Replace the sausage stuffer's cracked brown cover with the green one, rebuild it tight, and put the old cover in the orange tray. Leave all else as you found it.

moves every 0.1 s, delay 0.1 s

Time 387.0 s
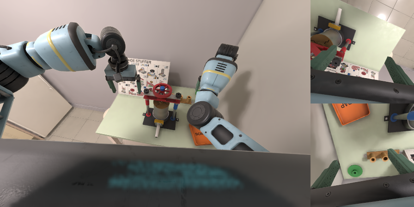C551 R578608363501600500400501504110e545581298 L467588338499600500400499505110e398538304

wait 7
B500503497
B501508493
B501512489
B501516485
B502520482
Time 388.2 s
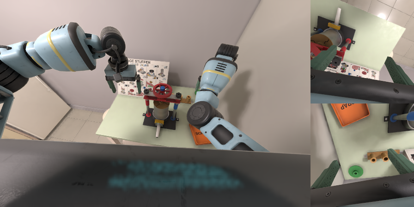C551 R578608363501600500400501504110e545581298 L467588338499600500400499505110e398538304

B503524479
B503526476
B503529473
B503532471
B504534469
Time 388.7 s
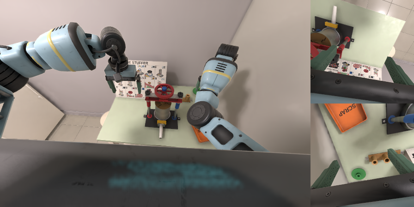C551 R578608363501600500400501504110e545581298 L467588338499600500400499505110e398538304

B504535467
B504538465
B504538465
B505539464
B505539464
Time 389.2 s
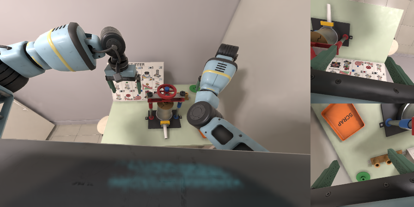C551 R578608363501600500400501504110e545581299 L467588338499600500400499505110e398538304

B504538465
B504537466
B504536467
B504534469
B503531471
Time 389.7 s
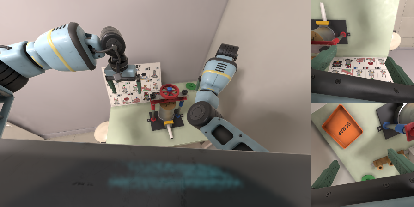C551 R578608363501600500400501504110e546581299 L467588338499600500400499505110e398538304

B503529473
B503526476
B503523479
B502519482
B501516486
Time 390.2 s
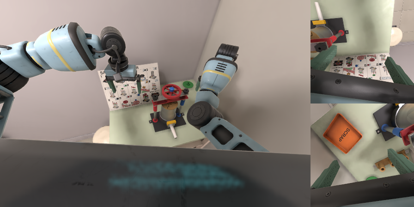C551 R578608363501600500400501504110e546581299 L467588338499600500400499505110e399538303

B501512490
B501507493
hold
hold
hold
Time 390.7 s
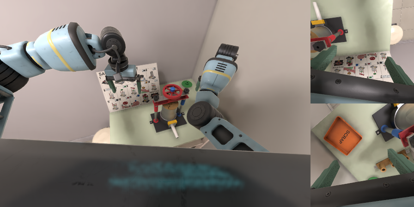C551 R578608363501600500400501504110e545581298 L467588338499600500400499505110e398538303

hold
hold
hold
hold
hold
hold
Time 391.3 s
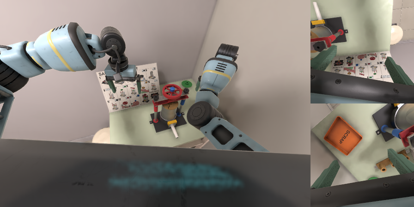C551 R578608363501600500400501504110e545581298 L467588338499600500400499505110e398538304

R500499501
R499497503502499500500
R499494506503498501500
R499491508504498501500e505499502
R499488510505497501500e508499502
R498487512506497502500e508498503
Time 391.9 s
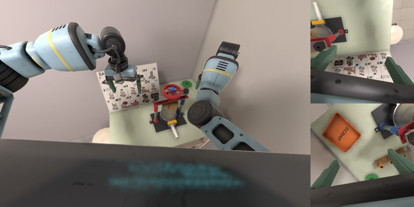C551 R577605366500600505400500502110e547580299 L467588338499600500400499505110e398538304

R497484515507496502500e508496503
R496482516508495502500e509496504
R495477517509494502500e510495504
R494474517510493502500e512494504
R492472517510492502500e513494504
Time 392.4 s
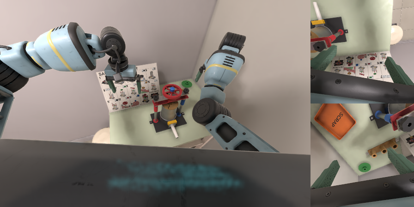C551 R576596373496598517400497494110e551578301 L467588338499600500400499505110e398538304

R491469517511492502500e514492505
R490467517511492502500e515492505
R489462516512491501500e516490505
R487461514511489501500e517489505
R484458512511489501500e519487505
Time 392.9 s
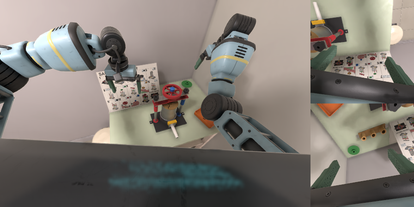C551 R570577383488592536403497475110e560572304 L467588338499600500400499505110e398538304

R483460509511489500500e519487504
R481461506510488500500e520486503
R479465501508487500500e521486503
R478469498506486500500e522486503
R478472495505486500500e522485502
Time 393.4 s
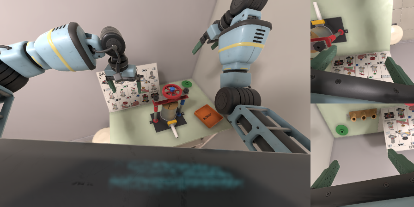C551 R561558386480586547410503457110e569566306 L467588338499600500400499505110e398538304

R478475491504487499500e522483500
R479476488503489498500e523481499
R480478487502492497500e523478499
R483483487502495496500e522479499
R485485487502497495500e521478497
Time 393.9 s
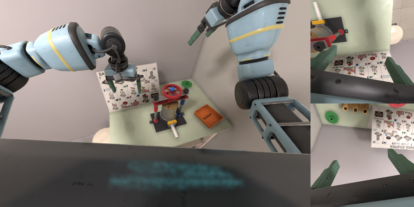C551 R549545382473583548421509439110e581556306 L467588338499600500400499505110e398538304

R488490486500499494500e520477496
R491497485499500494500e520478495
R493504485497500495500e520480494
R497508484496501495500e519480493
R501513484494503495500e519481492
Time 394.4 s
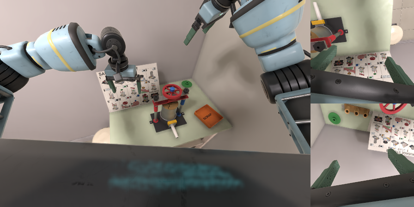C551 R543542373482587547424517438110e594543303 L467588338499600500400499505110e398538304

R504516483493504496500e519482491
R507520483492504497500e518484491
R511520483491505497500e517485490
R513522483490506497500e516486490
R515523482490507498500e516487489
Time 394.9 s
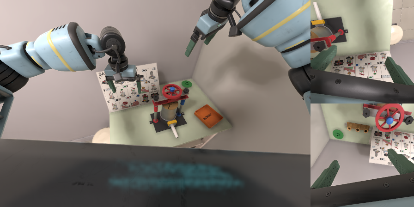C551 R547552364492593535420515442110e603534298 L467588338499600500400499505110e398538304

R516523482490508498500e516488488
R517521482491508499500e514489489
R517521482490508499500e513491490
R516519483491508499500e512492490
R516518483491508500500e511493490
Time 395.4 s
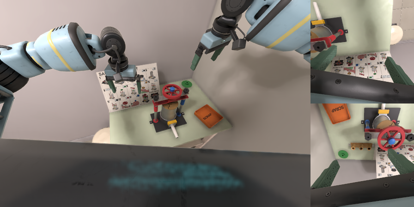C551 R555562355498598521413508451110e610530293 L467588338499600500400499505110e398538304

R515515484492508500500e510494491
R514514485493507500500e509494492
R512513487493507500500e508496493
R510510488494506500500e506496494
R508508490495505500500e505497494
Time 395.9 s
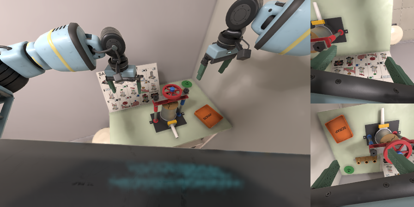C551 R563571346500600505407502465110e616526288 L467588338499600500400499505110e398538303

R507507491496504500500e504498496
R505505494497503500500e503498497
R503504497
hold
hold
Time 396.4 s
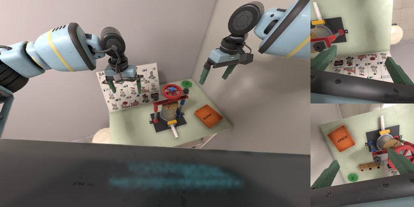C551 R566574343500600500405500470110e617526286 L467588338499600500400499505110e398538303

R500500499
hold
R500500500500501500460 L500500500500500500460
R497501501500500500460 L502500500501501500460
R492503503500498500460 L505501501503502500460
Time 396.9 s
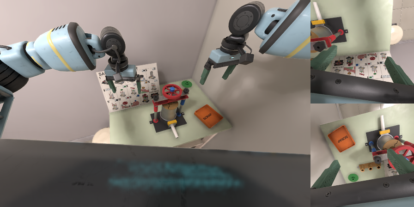C551 R565574343500600500405500470093e617526287 L467588338499600501400499505095e398538304

R482506506500496500460 L512501502507504499460
R472508509500495500467 L518501503511507499460
R461512511500493500500 L525502504515510498460
R453515514500491500500e464503524 L531502505518512496462
R450516515500490500500e459503524 L533502505520513495500
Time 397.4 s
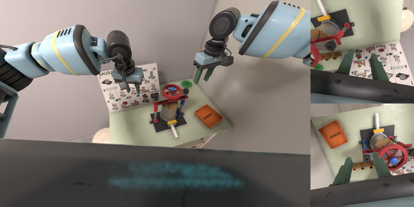C551 R552579347500600500408500461045e609527293 L476589339503598519401500517030e400538305

R449516515500490500500e456506523 L534501505520513495500
R454515513500492501500e460508519 L535502505519513494500
R462512511500493501500 L536501505519513492500
R474507509501495500500 L536500504519513491500
R483505505501497500500 L536500503519513491500
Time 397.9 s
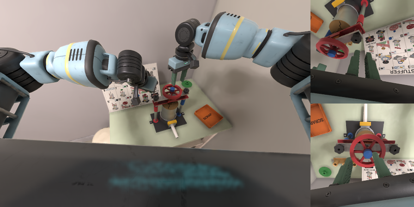C551 R527586355500600500415500447045e585531305 L497590342525582552410500543013e407542308

R491503503500498500500 L534499502517512491500
L531499502515511491500
L525499502512509492500
L519500501509507493500
L514500500506506495500
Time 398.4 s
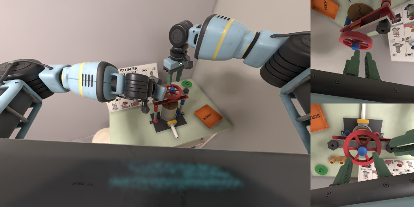C551 R525587355500600500416500445045e583531305 L512590343546562563419500559013e410549309

L509500500505504496500
L505499500
L502500500501501499500
hold
hold
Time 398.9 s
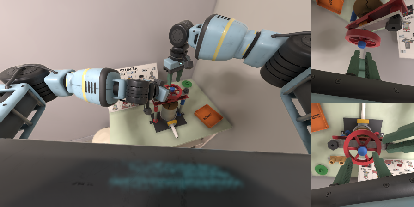C551 R525587355500600500416500445045e583531305 L515590343551557564422500563013e410552309

R500501500
R500507500 L500501501
R500515500 L501503501
R500522500 L502507502
R500525500 L502509502
R500520500 L502511503
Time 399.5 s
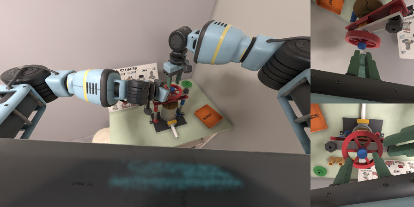C551 R525593355500600499416500445045e583534306 L515591344551557564422500563013e410553309

R499513500 L502512503
R500505500 L503511502
R500502500500500500460 L502510502
R500500500500500500460 L501507502
R499500500500500500461 L501504501
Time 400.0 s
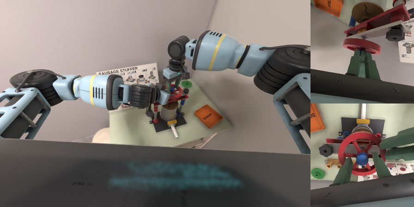C551 R525599355500600500416500445038e583538306 L517597345551557564422500563013e412556309

hold
R500500500 L500501500
hold
hold
L501501502
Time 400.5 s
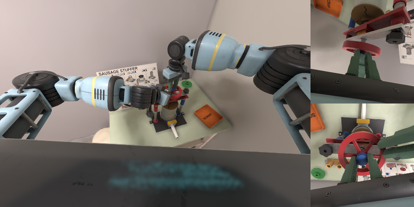C551 R524599355500600500416500445024e583538306 L517598345551557564422500563013e412557309

R500499500 L502502503
R500494500e501494499 L503503503
R500489500e501491499 L503503503
R500483500e501490499
R500484500e500492499 L500501500
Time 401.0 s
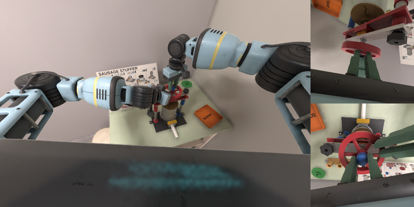C551 R524596355500600500416500445024e583536306 L518599346551557564422500563013e413558309

R500484500e500492498
R500486500
R500492500
hold
hold
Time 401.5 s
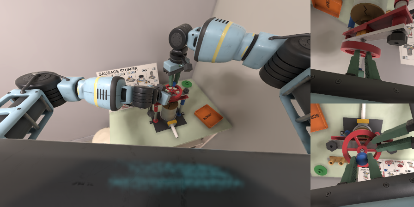C551 R524589355500600500416500445024e583532306 L518599346551557564422500563013e413558309

hold
R501497499500501500500
R503493499500503500500
R510494496500508500500 L499495498
R519499492500515500500 L498489497499499500540
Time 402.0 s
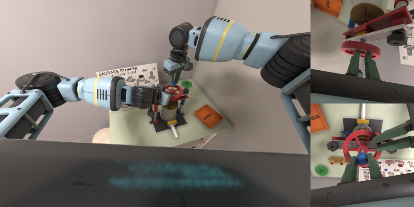C551 R525588355500600500415500447024e583531305 L518599346551557564422500563013e413558309

R528506489500522500500 L498484497497498502540
R534512487500527500500e534501488 L498482499494497505538
R536518485500529500500e535503486 L501484502489494508500
R536522485500529500500e534506484 L503487505485491511500
R535527486500528500500e531510484 L505490507481490512500
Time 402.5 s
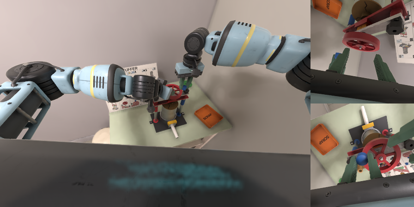C551 R542593348500600500400500491024e602533298 L517591346541569560418500557058e419546312

R534531487500527500500e529512485 L506494508479490512500
R532536487500526500500e527515485 L507498508478489512500
R530538488500525500500e523516486 L507500508479489511500
R528539489500523500500e520517486 L508499509479490509500
R526545489499522500500e516520488 L508503508479490508500
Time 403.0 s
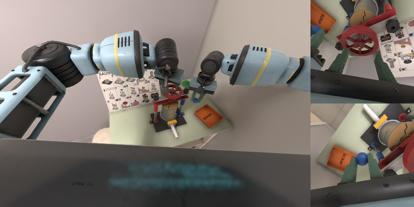C551 R557609342500600500406500535024e614539292 L520588351516591537409500541058e435539314

R523549490500519500500e513521490 L508505507481491507500
R521551492500517500500e509522492 L507506506484492505500
R517554493500515500500e505525495 L505509505487493504500
R514556494501512500500e500527497 L503509505490495503500
R511559495500509500500e496528500 L502510503493497502500
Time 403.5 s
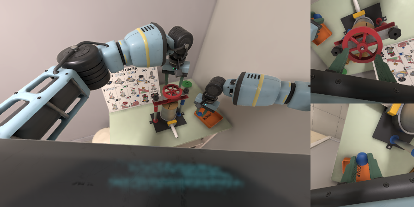C551 R570639337500600499425500566024e619554287 L524591354501600505403500525058e458541312

R508558497500507500500e491529502 L501509502497498501500
R504554497500504500500e488529503
R502545499e488525503 L500501501
R500534500e489519502 L500500500500500500500
R500526499e491515502
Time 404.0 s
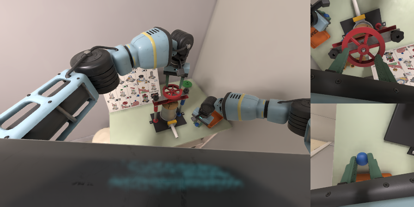C551 R574667335500600499431501572024e614568289 L525594355500600500403500523058e461542311

R500514501
R500510500
hold
hold
R499506500
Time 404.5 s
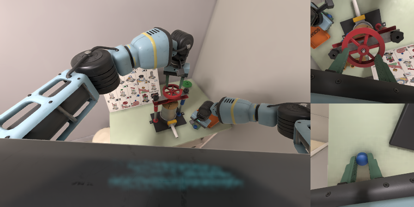C551 R574672336500600500431500572024e612570290 L525595355500600500403500523058e461542312

hold
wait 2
L500499502
L500499503
hold
hold
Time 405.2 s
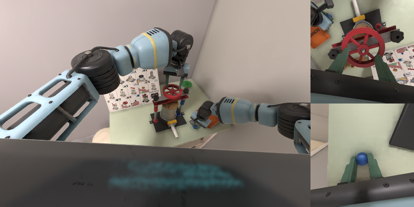C551 R574672336500600500431500572024e612570289 L525595355500600500403500522058e462542311

hold
R499503500 L500505501
R499502500500500500517 L499512500
R499501500 L499517500
L499517500
L499514500
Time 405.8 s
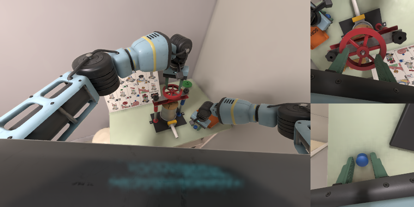C551 R573673335500600499431501572041e612570289 L524599355500600500403500523058e461544311

L499510500
L500506500
hold
hold
hold
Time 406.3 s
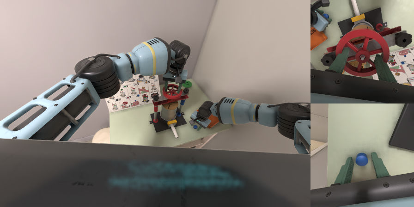C551 R573672335500600500431500572041e612570289 L524603355500600500403500523058e461547311

R500495500
R500489500
R500482500
R500479499
R501480500
R500487499
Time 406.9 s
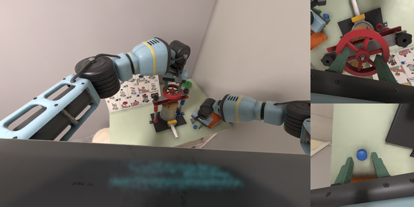C551 R574664336500600500431500572041e616565288 L524603355500600500403500523058e461547311

R500494500
hold
R500500500
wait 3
L500501500
L500501499
hold
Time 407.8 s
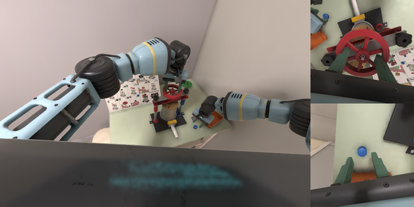C551 R574661335500600500431500572041e616564288 L524604355500600500403500523058e460547311

hold
hold
L500500500500501500488
hold
L500500500500500500500
hold
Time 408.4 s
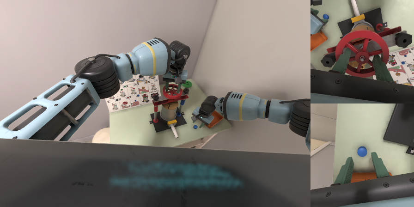C551 R574661335500600500431500572041e616564288 L524604355500600500403500523050e460547311

hold
hold
R500494500500500500509 L500494500500500500507
R500486500 L500486500
R500472501500501500500e507482499 L500478499
R499461502500503500500e508477498 L498476497
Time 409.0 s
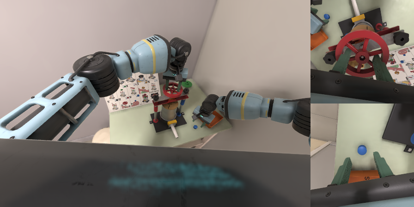C551 R573655335500600500431500573050e618560287 L524598355500600500403500523050e460544311

R497450504500505500500e509474497 L491477491500502500500
R494444505500507500500e507473498 L482482484500505500500
R492446507500510500500e503475500 L472490475500507500500
R490448510500513500500 L466494468500508500500
R488450512499516500500 L461502462499510500500
